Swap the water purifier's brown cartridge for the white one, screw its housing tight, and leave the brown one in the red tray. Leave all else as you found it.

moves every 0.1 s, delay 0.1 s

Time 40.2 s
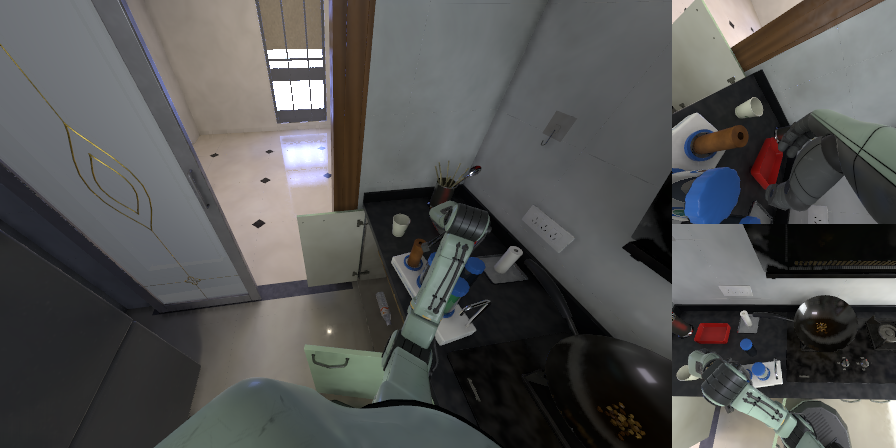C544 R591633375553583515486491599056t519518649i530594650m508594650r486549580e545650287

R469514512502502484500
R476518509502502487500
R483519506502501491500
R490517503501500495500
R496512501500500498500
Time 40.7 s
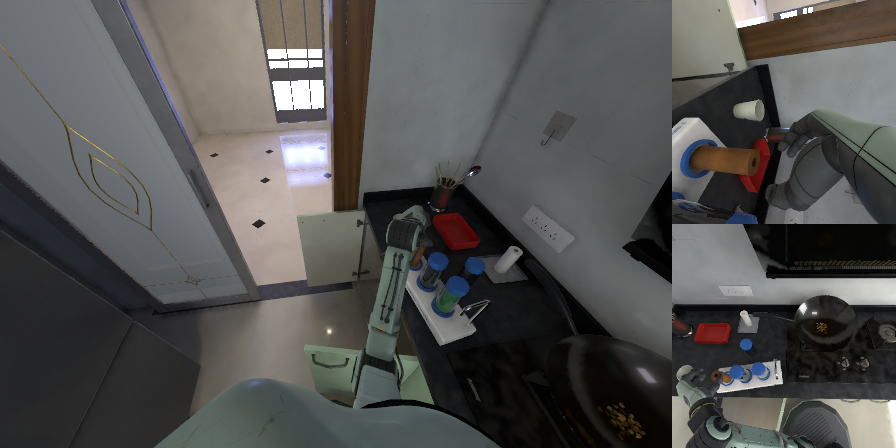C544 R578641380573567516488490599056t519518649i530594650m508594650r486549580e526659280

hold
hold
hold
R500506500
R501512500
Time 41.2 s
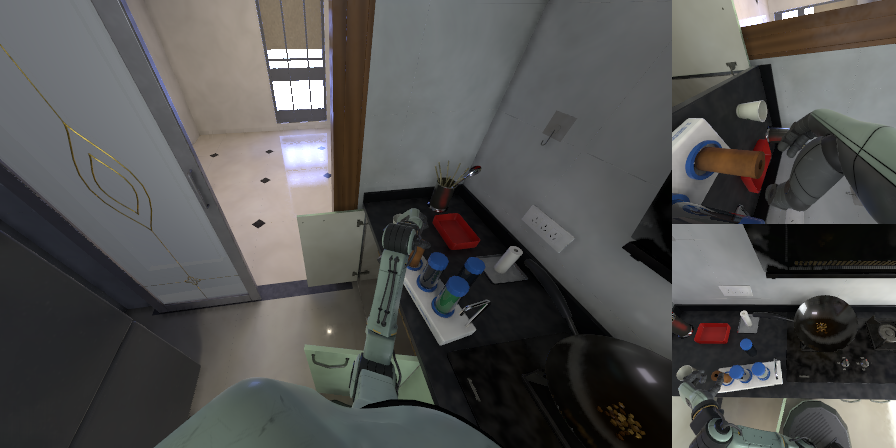C544 R577643380574566516488490599056t519518649i530594650m508594650r486549580e525660278

R501517500
R500519500t500502500i500497500m500498500
R500521499t500505500i500495500m500495500
R500520499
R500517500t500501500m500499500
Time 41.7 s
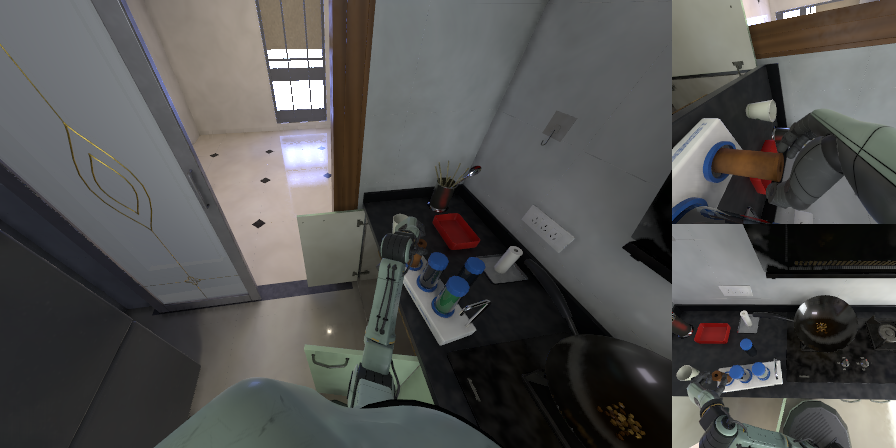C544 R577653380573566516488490599050t519521649i530590651m508590650r486549580e524662273

R500512500t500506499i500496499m500497499r500500498
R500507500t500501500i500499500m500499500r500500499
Rt500501500i500499500m500499500
Ri500502500r500500501
Rt500501500i500497500m500499500
Rt500505500i500494500m500495500
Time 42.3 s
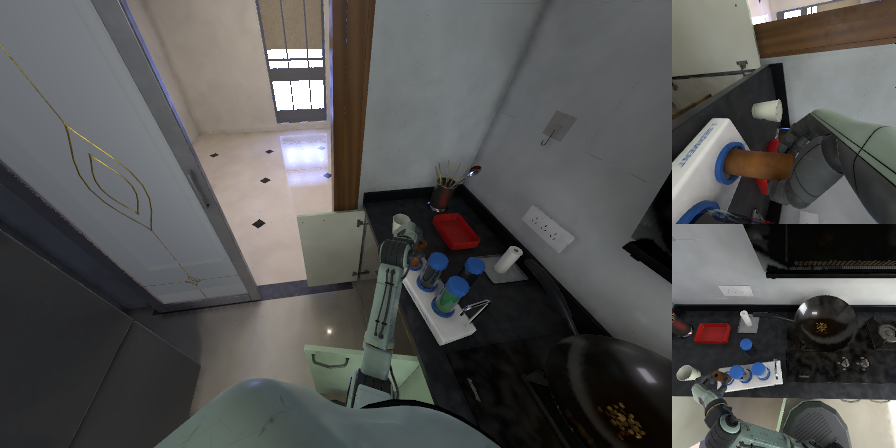C544 R577658380573566516488490599045t519524649i530588650m508588650r486549579e523664270

hold
Rt500501500i500499500m500495500
Rt500506499i500496499m500498499
Rt501517496i499491497m500494497r500500497
Rt502528493i499486497m500489496r500500496
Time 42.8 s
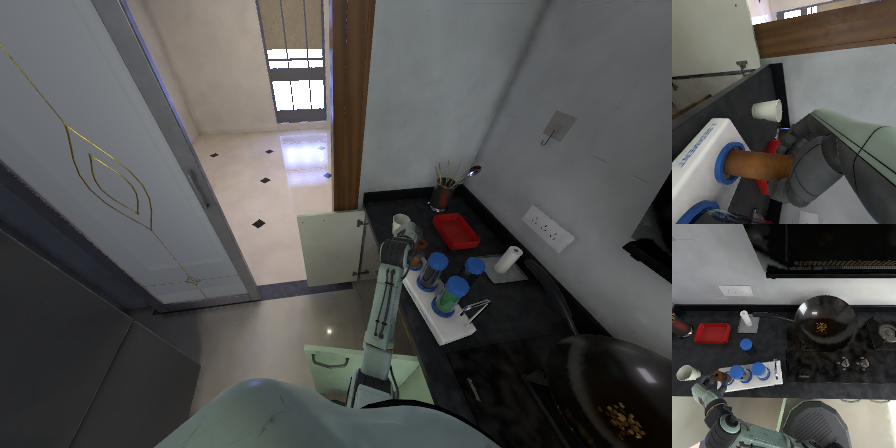C544 R577658380573566516488490599039t520526649i531583650m508585650r486549580e523664270

Rt503529492i498486496m499488496
Rt503529492i498485496m499487496r500500497
Ri498484496m499486496r500500497
Rr500500497
Rr500501497
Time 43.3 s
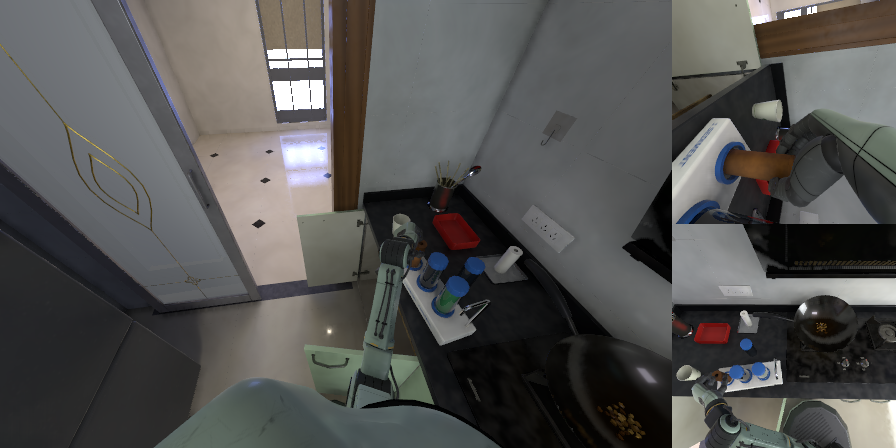C544 R577658380573566516488490599036t519528648i531582650m508584650r487549573e523664270

Ri498485496r500501497
R500499500t503528492i498486496m500488495r500501497
R500493500t503527493m500488496r500501497
R500486500499500500500
R501481500
R502478501499499501500t502526493i499487497m500489496r500501499
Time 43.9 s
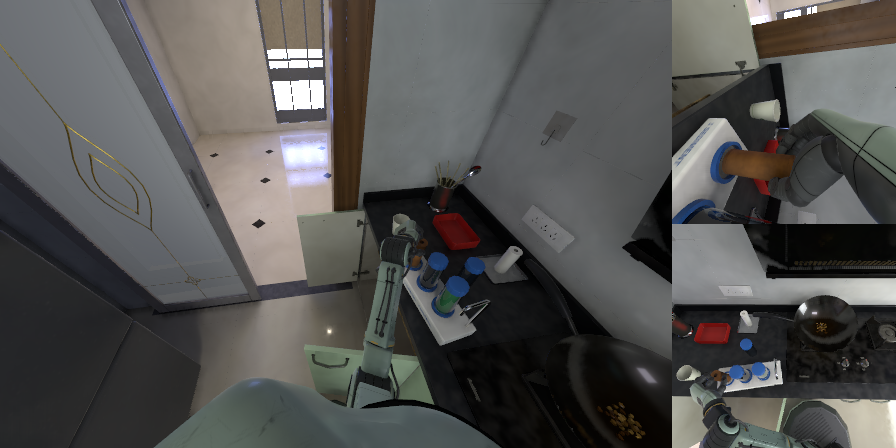C544 R577655380573566515488491599036t520527649i530582650m508584650r486550569e523663272

R510481506
R519487512
R529491518500499500500
R537491523500498500500
R541492525500498500500
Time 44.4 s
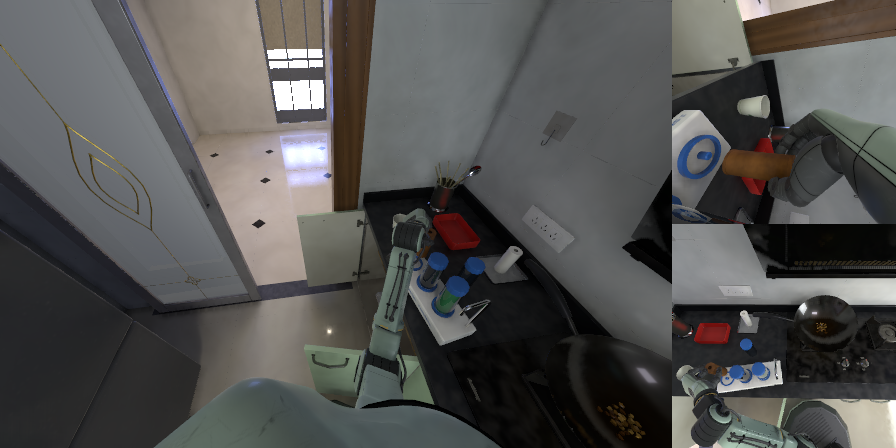C544 R585646385573567516486492599036t520528649i531582650m508584650r486551568e529658281

R542493525501498500500t502525494
R542494526501498500500
R542495526501497500500
R542497526
R543500525501497499500t502524494i498488497m499490497
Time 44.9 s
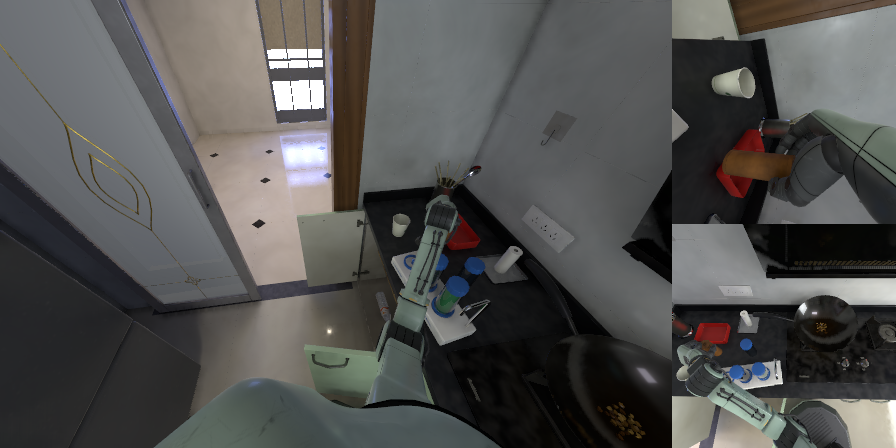C544 R608643400572567518483492598036t520527649i531582650m508584650r486551568e543646293

R542503525501497499500
R540506525501497500500
R536507522501497500500
R532508520
R527511517501498500500
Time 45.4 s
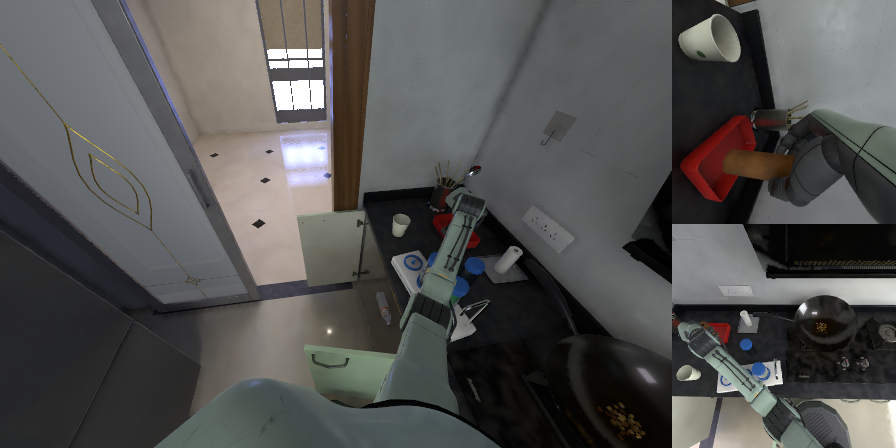C544 R631645414571567521479492597036t520527649i530582650m508584650r486551568e556630303

R523514514
R516516510
R508514506501499500500
R503510502
hold
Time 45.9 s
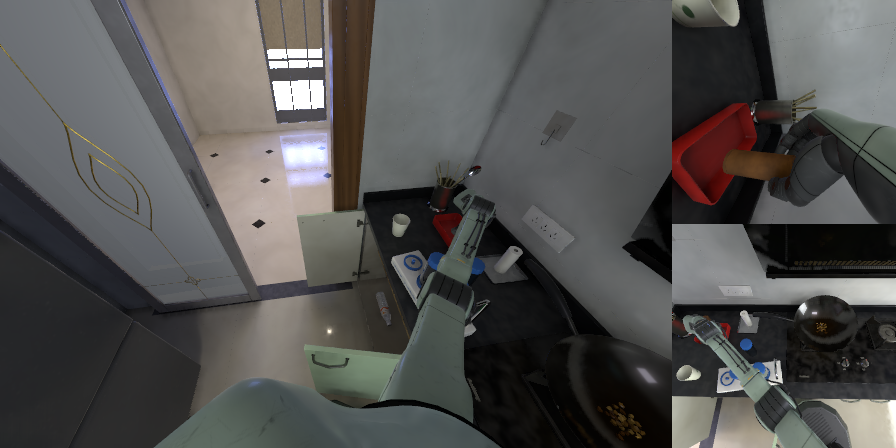C544 R642652421571567522477492597036t520527649i530582650m508584650r486551568e563618308

hold
hold
R500506500
R500514500500499499500
R500521499
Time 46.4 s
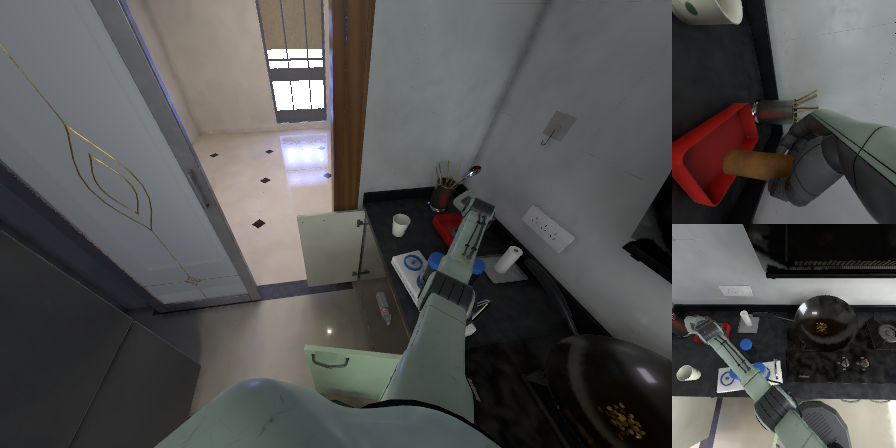C544 R642654421571567523477491597036t520527649i530582650m508584650r486551568e564618308

R500524498500500500500t501524494
R500522499
R500517500
R500510500
R499507499t500518496i499491498m500492498
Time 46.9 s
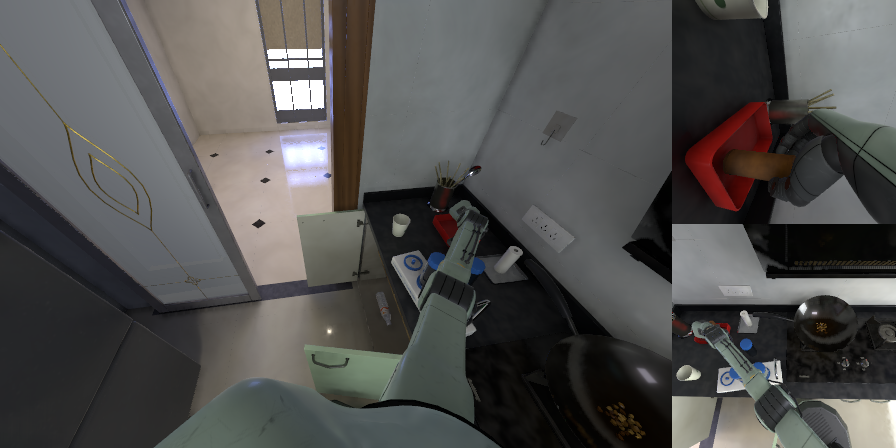C544 R642666421571567523476492597036t520527649i530582650m508584650r486551568e564618308

Rt500506499i500497499m500497499
R500502500t500499500i500501500m500501500
R500501500
Ri500501500
Rt501500500i500501500m500501500
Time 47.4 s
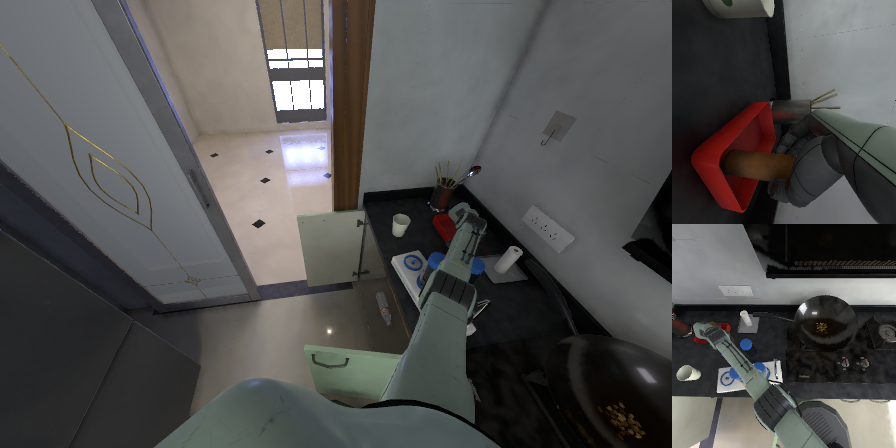C544 R642668421571567523476492597040t519525649i531584650m508585650r486551568e564617308

Rt501497500i500503500m500503500
Rt500494500i500507500m500506500r500499503
Rt500496500i500505500r500498507
R500497500t500499500m500502500r500497508
R500489500t500501500r500499507
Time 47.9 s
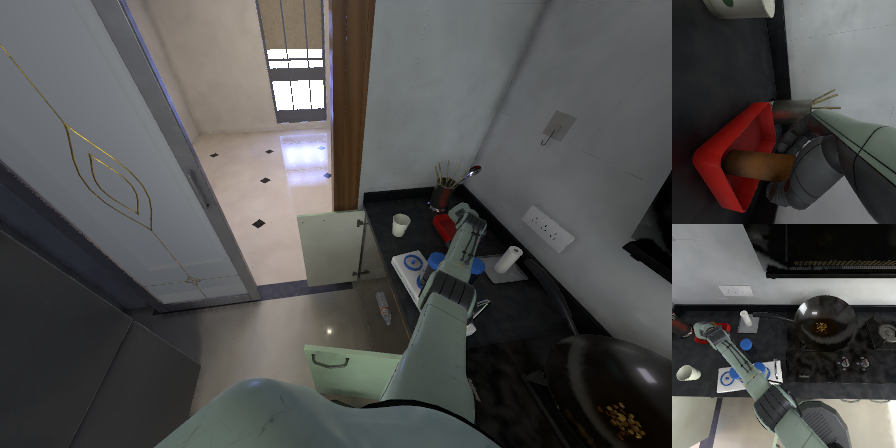C544 R642668420571567523476492597051t520521649i531590650m508591650r487550573e564617308

R500480500r500499505
R500471500m500499500r500500503
R502467498500502501500t500498500i500502500m500502500
R506468494500506504500t500496500i500504500m500504500
R510472489500510508500m500503500
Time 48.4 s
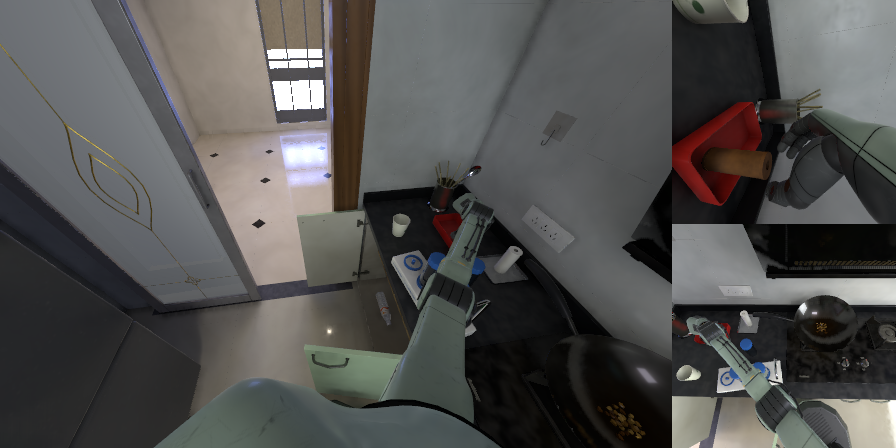C544 R643655420570568522478491597051t520521649i531591650m508592650r487548579e564619307

R515475483500515512500
R518479479501519514500
R519483478502520514500
R519489477503520515500
R519493477504520514500
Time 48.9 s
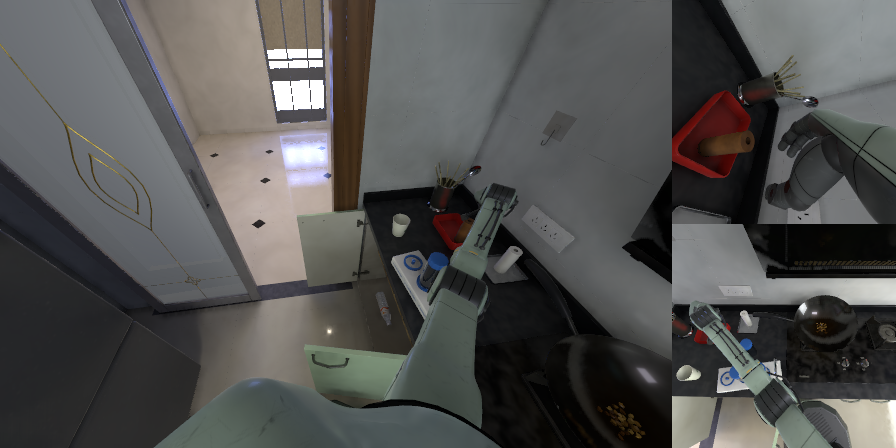C544 R651644409556583504512488598057t520518649i531594650m508594650r486548579e568613308

R519496477505520513500
R518497478507520513500
R519498477508520512500
R519501476509520511500
R519504475510519511500
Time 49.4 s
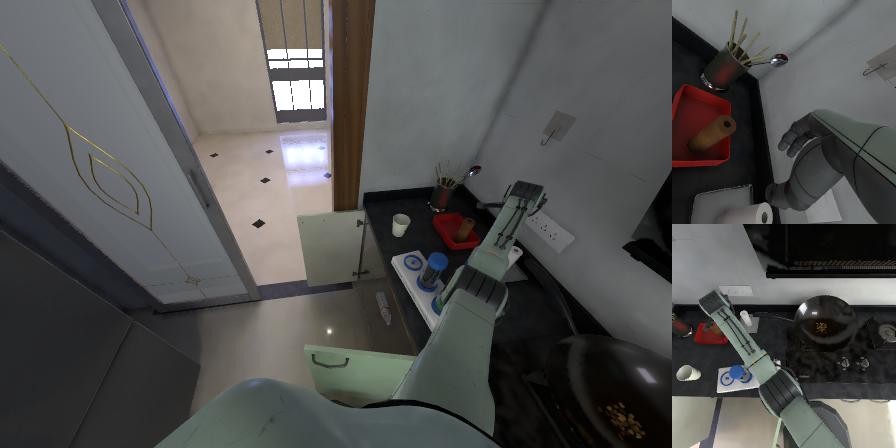C544 R661642396533594498552484584057t520518649i531594650m508594650r487548579e574609306

R518510475511518510500
R517514476511517508500
R514517480509514506500
R511518485507511504500
R506516491504507503500
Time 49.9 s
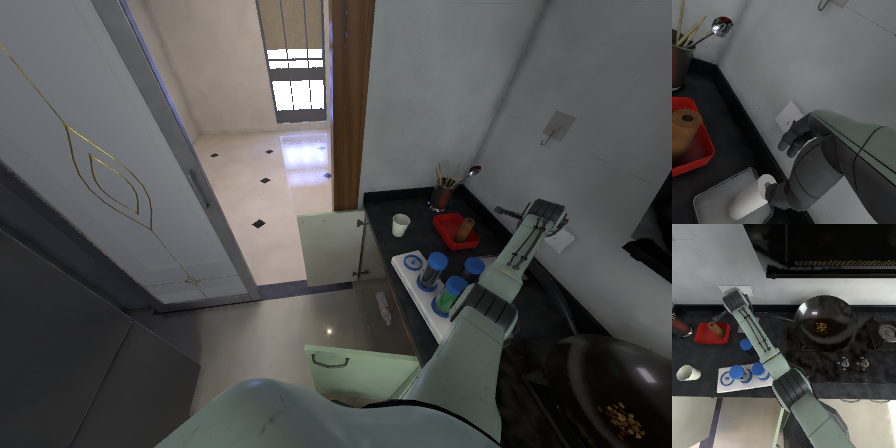C544 R669649384518598509578480560057t520518649i531594650m508594650r486548579e578615298

R503512495502503501500
hold
R500502500
hold
hold
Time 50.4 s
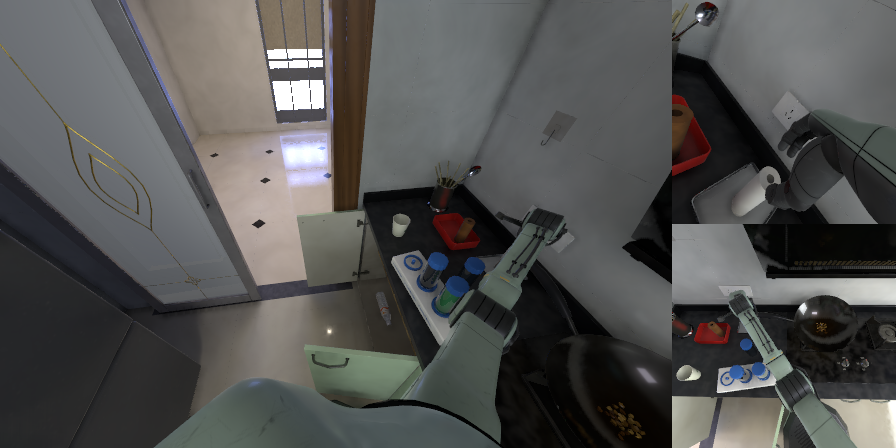C544 R671654382516598512581480556057t520518649i531594650m508594650r487548579e578618296

R498505499
R497511498
R498516498
R500517499t500503500i500497500m500498500
R500519499t500502500i500498500
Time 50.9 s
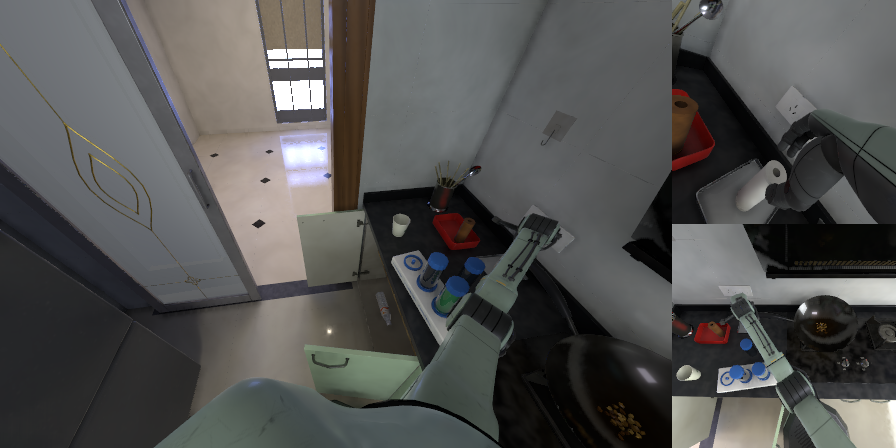C544 R670659381517598511581480556057t520518649i531594650m508594650r487548579e577620295

R500518499t500509499i500496499m500496499r500500499
R500515500t500501500i500498500m500498500r500500501
R499512500t500502500i500498500m500498500r500500501
R499506500t500510499i500494500m500494499r500500498
Rt499500500i500498500m500499500r501500500
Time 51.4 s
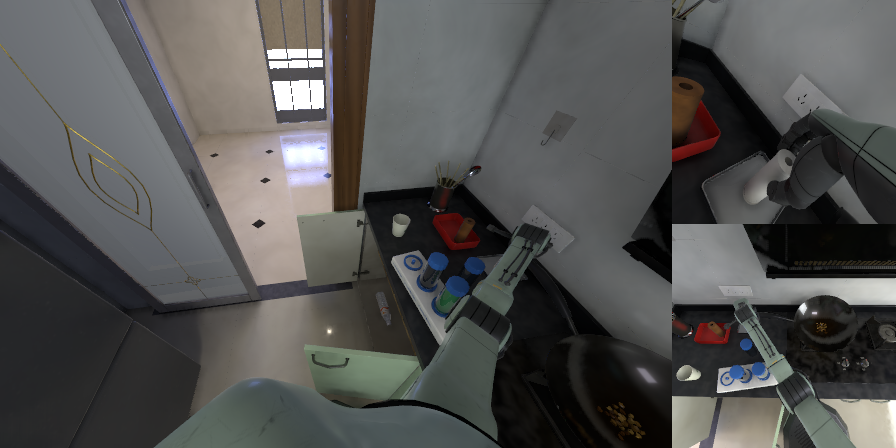C544 R670667381516598511581480556047t520523649i531590650m508590650r486548580e576621295

Rt500498500r500500501
Rt500497500i500498500m500501500
Rt500499500i500495500
Ri500495500
Ri500498500
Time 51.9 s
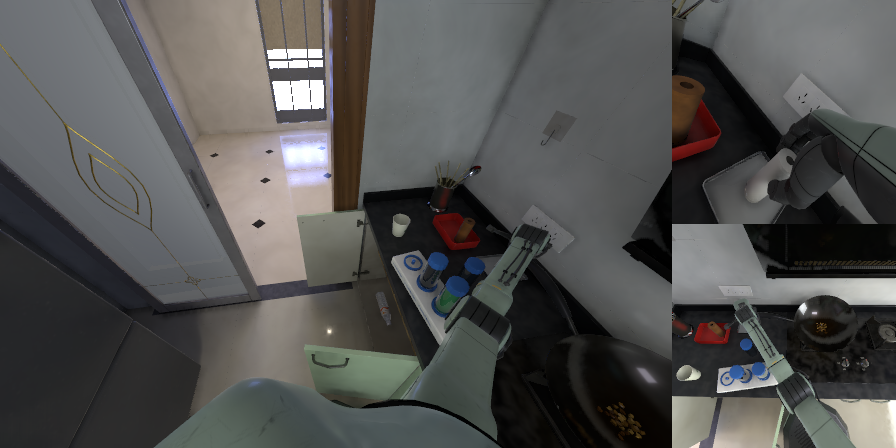C544 R670667381517598512581480556043t520524648i531584650m508589650r487548580e576622294

R500500500t501511499i499496499m500495499r500500498
Rt502522496i499491498m500490498r500500496
Rt502529492i499487496m500487496
Rt502526493i499486496r500500496
Rt502520495i498487497m500490497r500500497
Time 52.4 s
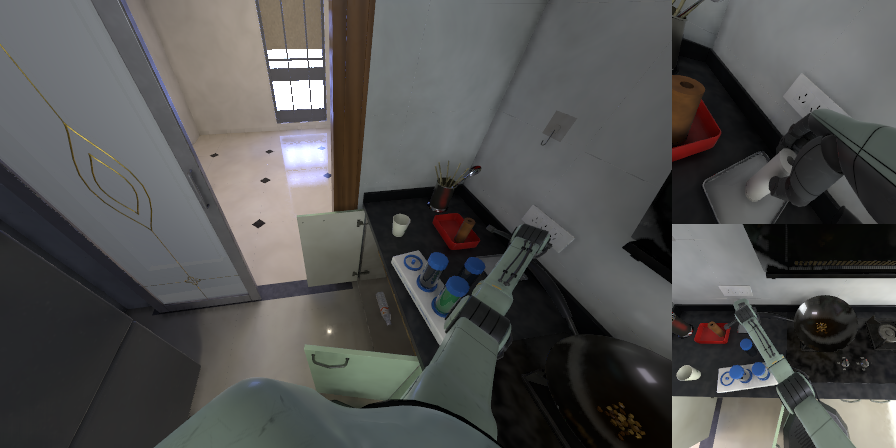C544 R670667381517598511581480556035t519530648i531582650m508585649r487548576e576621295

Rt502518496i498489498m499491498r500500497
Rr500501497
Rr500501497
hold
R500497500499500501500t502518496m500492498r500501497
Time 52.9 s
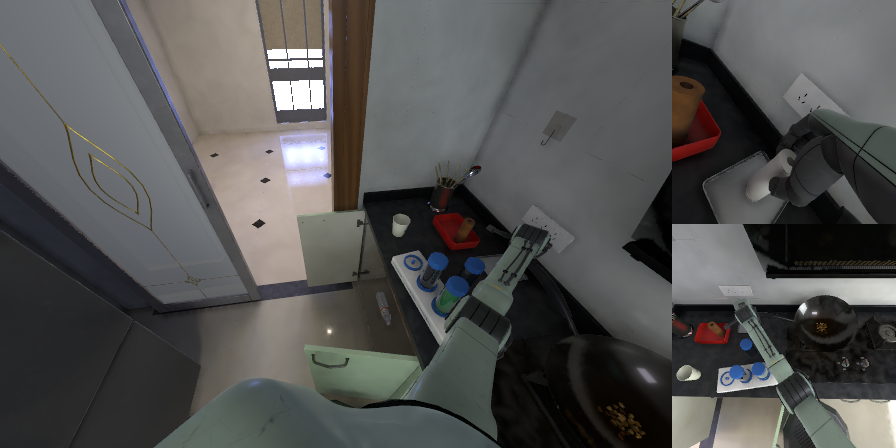C544 R670667381517598512581480556035t519529648i530582650m507585649r487549571e576621295

R500490500498500502500t502517496i499490497m500493498r500501497
R497483500t502518496m500492498
R492479500499500501500t502517496i499491498m500493498r500501498
R482480500t502518496i499490498
R471483500t502521494i499489497m500491497
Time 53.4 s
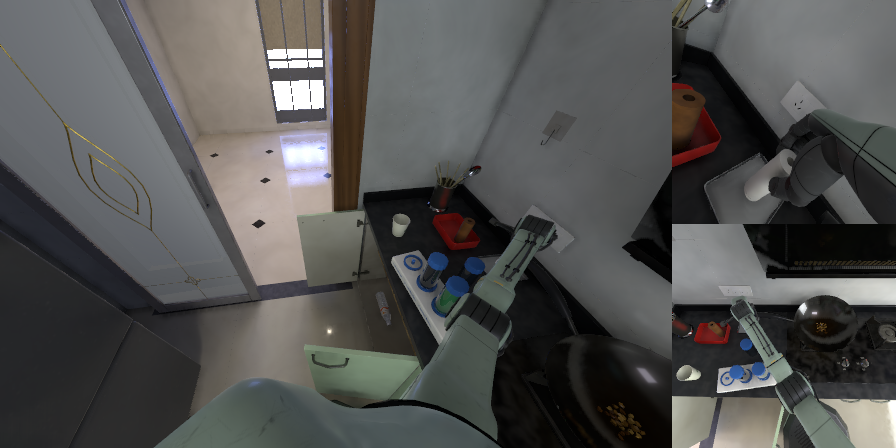C544 R667660381514598510581483556035t520528649i531582650m508584649r486551567e576620295

R462486500t502524494i498487497m500489497
R455484500m500490497
R450484500500501501500
R448485500
R448485501
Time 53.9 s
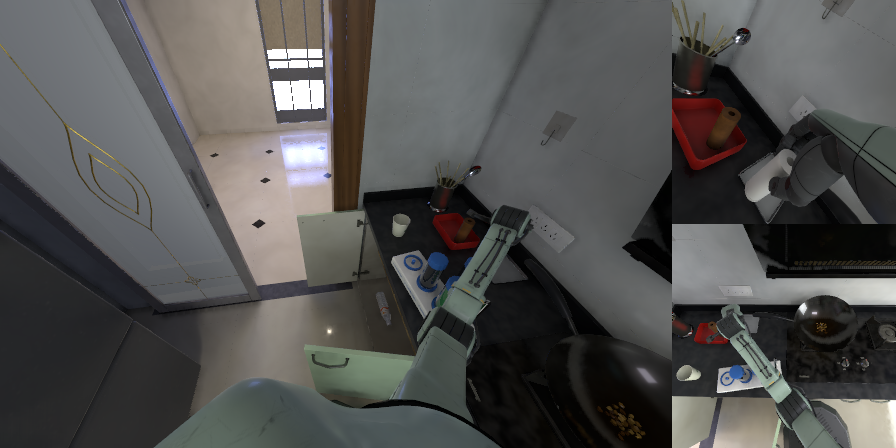C544 R643651381515598510581482555035t519529649i530582650m508584649r486551567e564634294

R449485501t502522494i499488497m500491497
R449486500t502521494
R447488500i499489497
R447491500t502521495
R447494500t502522494
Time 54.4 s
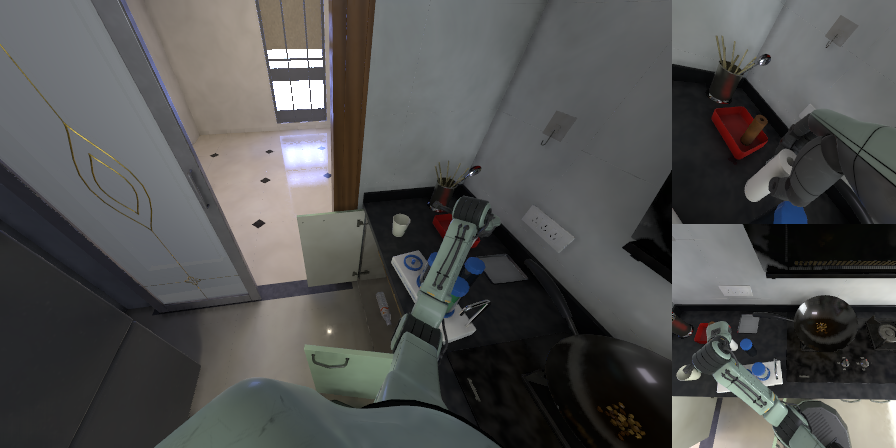C544 R615644381515598510581482555035t519528648i531581650m508584649r486551567e550642294

R446497500
R446499500
R449503500
R455509500
R465512500
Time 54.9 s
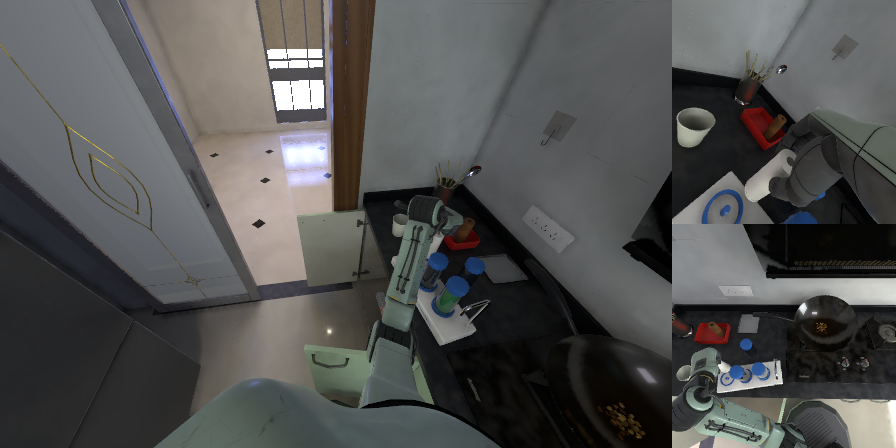C544 R586643380515598510581482555035t519528648i531581650m508584649r486551567e536649293

R479514500
R490512500
R497507500
Rt503523494i498488497
hold
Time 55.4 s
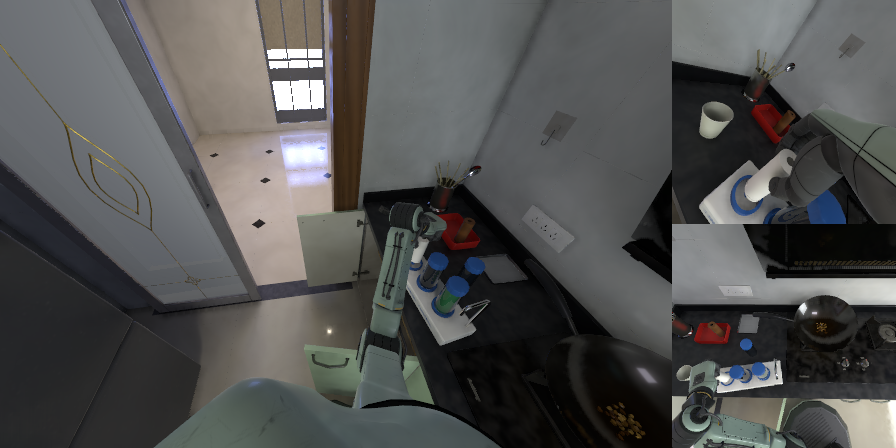C544 R578649380514599510582483555035t519528648i531581650m508584649r486551567e529652290

hold
R500501500
R500503500499500500500
R500504501
R500505501499500500500
R500505500
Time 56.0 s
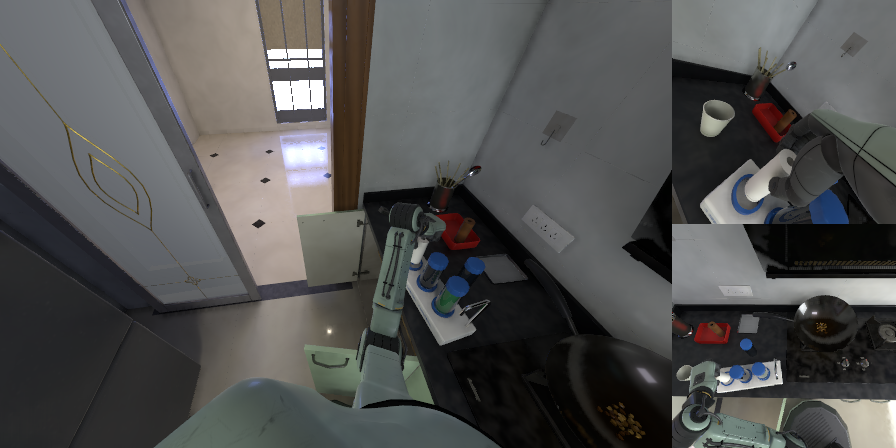C544 R578650380514599508582484556035t520528648i530581650m508584649r486551567e529652290

R500505500
R500506500
R500506500
R500505499
R500505499
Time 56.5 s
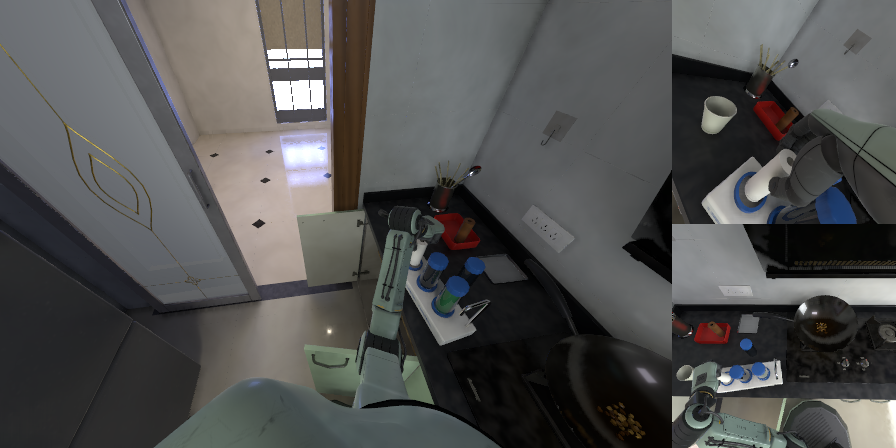C544 R578653380514599508582484556035t520528648i530581650m508584649r486551567e529653289

R500505500
R500505500
R500505500
R500505500
R499504500
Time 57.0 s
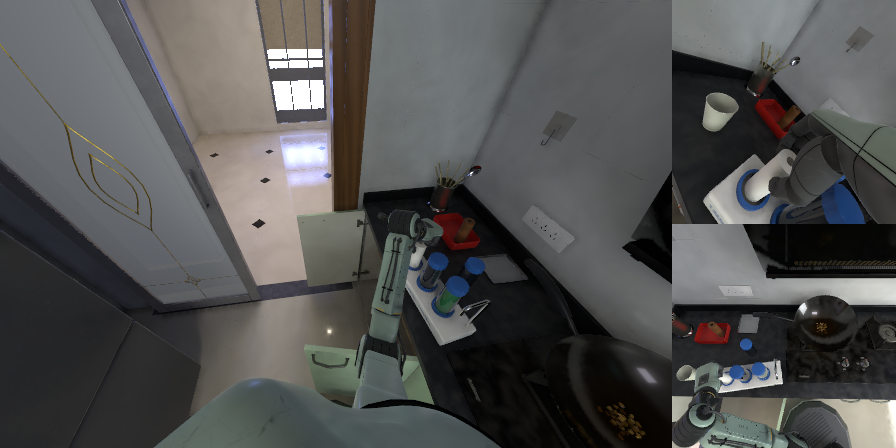C544 R578657380514599508582484556035t520528648i530581650m508584649r486551567e528654287

hold
R500501500
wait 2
R500500500t501514497i499493498m500494498
R500499500t500502500i500499500m500499500
Rt500499500i500501500m500501500
hold
Rt500500499i500501500m500501500
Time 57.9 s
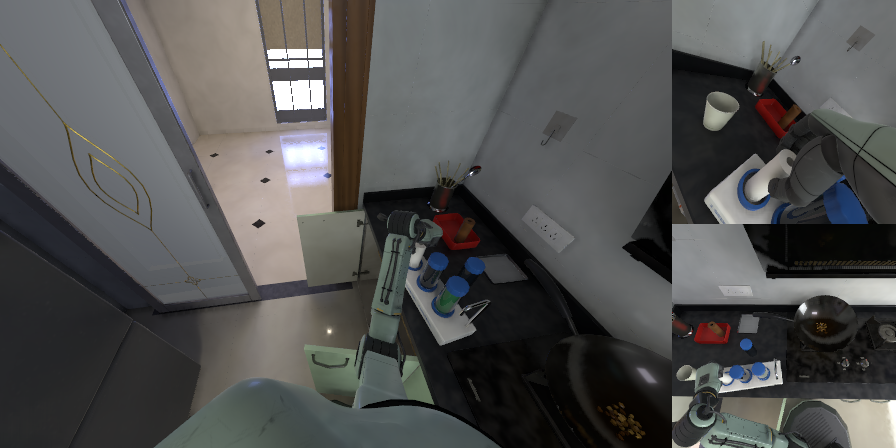C544 R578657380514599508582484556038t519527649i531582650m508585649r486551567e528654287

Rt500499500i500501500m500501500
R500499500t500497500i500504500m500504500
R500493499t500495500i500507500m500506500r500498505
R500484499t500496500r500497507
R501474500t500498500m500501500r500498509
R502467500r500499507
R509468496t500496500i500504500m500503500r500500505
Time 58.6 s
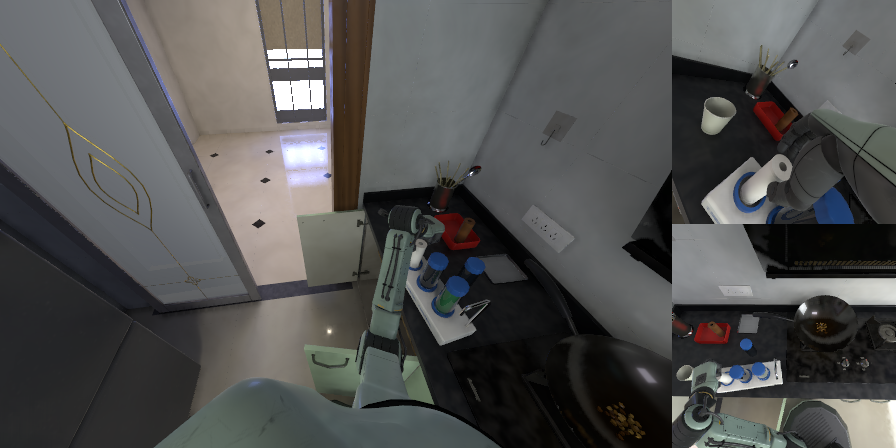C544 R578650380514599508581484556050t519521648i531590650m508592649r487548574e529652290

R520472492500499501500t500493501i500508500m500507501
R532477487499499502500t500491500i500509500m500509500
R541482482499498502500m500506500r500500501
R546489480499498502500
R547498479499498502500
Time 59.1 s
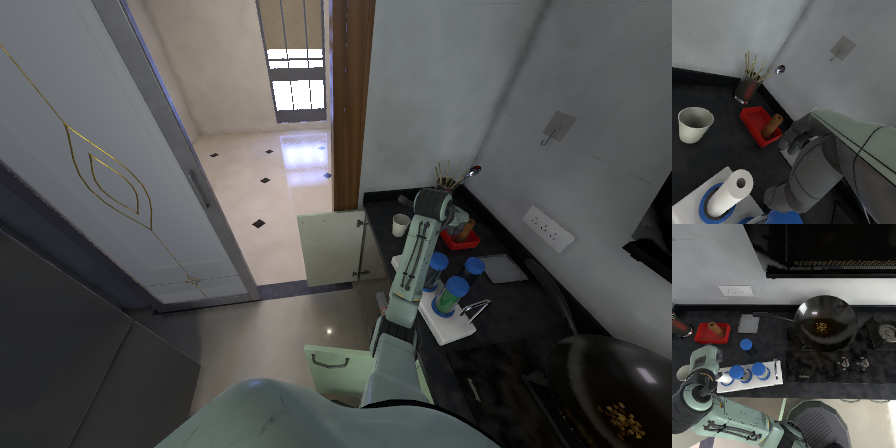C544 R591636375512599508581486557068t519513649i531600650m508600650r487548579e539646295

R547507478499498501500
R545514478499498501500
R539519481
R531522485500499501500
R519521490
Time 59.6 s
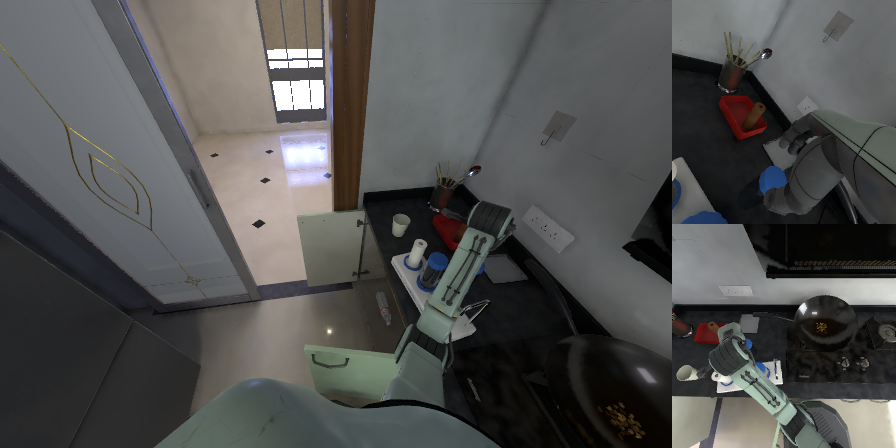C544 R616641363509599506579490561069t519512648i531600650m508600650r487548580e553646288

R510516495
R503509499
hold
hold
hold
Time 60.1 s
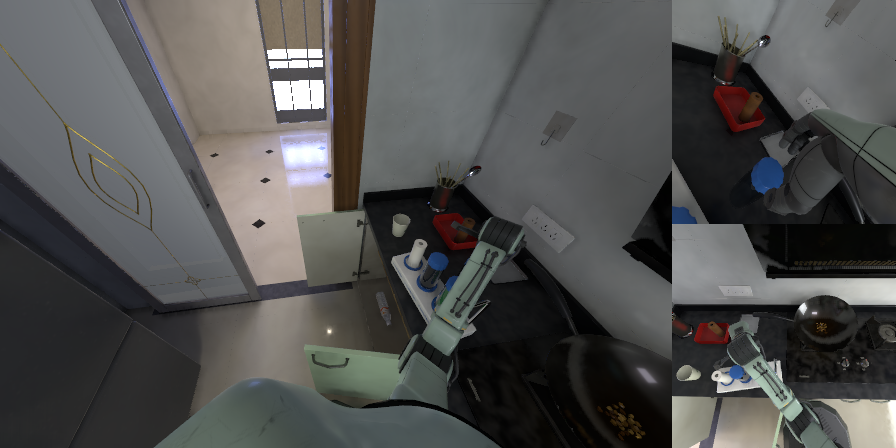C544 R622648361508600506579490561069t519512648i531600650m508600650r487548580e554648284

R500507501
R501514502t500504500i500499500m500498500
R500519502t500505500i500495500m500495500
R500520501
R500519500t500503500i500499500m500499500
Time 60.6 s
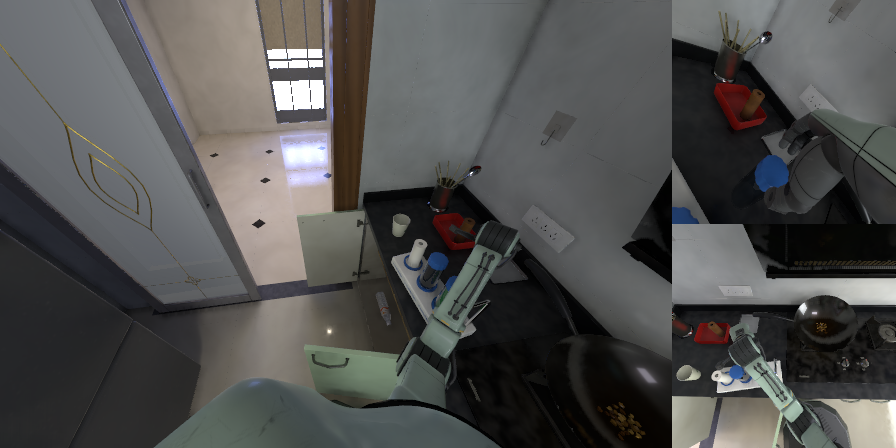C544 R622653361508600506579490561065t519515649i531599650m508598650r487548580e552650282

R500515500t501510499i500497499m500497499r500500498
R500509500t501500500i500499500m500499500r500501500
Rt500498500r500500501
Rr500500501
Rt500501500i500498500m500499500
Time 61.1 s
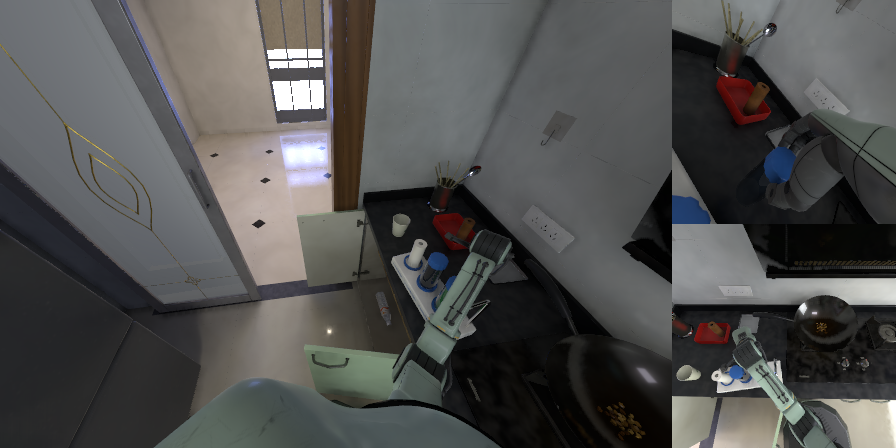C544 R622660362508600506579490561058t520518648i531595650m508595649r487549579e550652280

Rt500505500i500495500m500495500
Ri500495500
Rt500504500i500495500m500495500
Rt500505500i500498500m500498500
Rt501517498i499493499m500494499r500500497
Rt502528495i499488498m499489497r500500496
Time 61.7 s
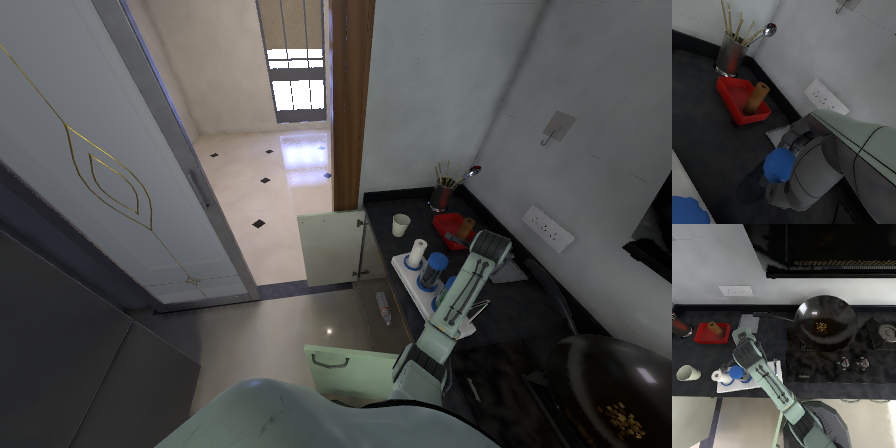C544 R622660362508599506579490561052t520520649i531591650m508591650r487549580e550652280

Rt502529493i498486497m499487496
Rt502530493i498483497m499484496r500500497
Rr500500497
Rt502529493m500485496r500500497
Rt502528493i499485497m500486496r500501497
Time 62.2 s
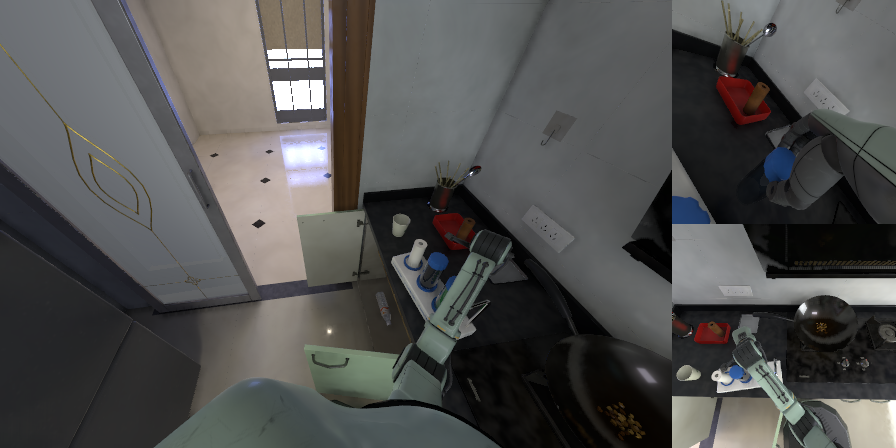C544 R622660362508600506579490561049t520522649i531590650m507590650r487549574e550652280

Rt501526494i499486497m500487496r500501497
R500499500t501524495i499487498m500488497r500501497
R499493499r500501497
R499485500499499501500t501524495i499488498m500489497
R497476502499496501500t501523495r500501498
